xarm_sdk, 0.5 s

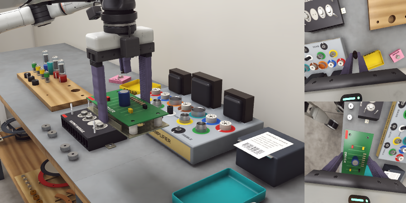R 513 -164 1003, 0 0 -100, 90 43 0, 92. L 556 322 956, 5 1 -100, -37 93 -1, 18. Camera 467 -850 1288, 14 92 -36, 99 -16 -3
right.set_servo_cartesian([513.3, -164.1, 1003.2, 180.0, 0.0, 115.3])
right.set_gripper_position(609)
left.set_servo_cartesian([556.1, 322.3, 956.0, -179.6, 3.1, -158.2])
left.set_gripper_position(122)

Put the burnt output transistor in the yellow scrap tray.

right.set_servo_cartesian([513.0, -163.9, 1004.6, 180.0, 0.0, 115.3])
right.set_gripper_position(542)
left.set_servo_cartesian([617.4, 437.3, 940.9, -179.9, 5.5, -159.7])
left.set_gripper_position(0)
